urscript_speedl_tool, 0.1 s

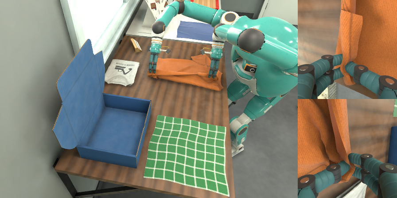R 32 773 968, -12 77 -63, -16 -64 -75, 0, tips 0 -5 141, 12 9 145, -12 10 146. L 351 768 927, -11 87 -48, 18 49 85, 0, tips 0 5 141, 12 -10 145, -12 -9 145. Base. Camera 825, 1 72 70, 100 -1 0

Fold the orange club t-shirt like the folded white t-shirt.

speedl(in_tool([-0.001, 0.041, 0.001, 0.39, -0.04, -0.03]), a=5) # right
rq_move(255) # right
set_thumb([0.000, 0.000, 0.000]) # right
set_index([0.000, 0.000, 0.000]) # right
set_middle([0.000, 0.000, 0.000]) # right
speedl(in_tool([-0.004, -0.072, -0.005, -0.22, 0.01, 0.00]), a=5) # left
rq_move(254) # left
set_thumb([0.000, 0.000, 0.000]) # left
set_index([0.000, 0.000, 0.000]) # left
set_middle([0.000, 0.000, 0.000]) # left
set_base([0.000, 0.000, 0.00])
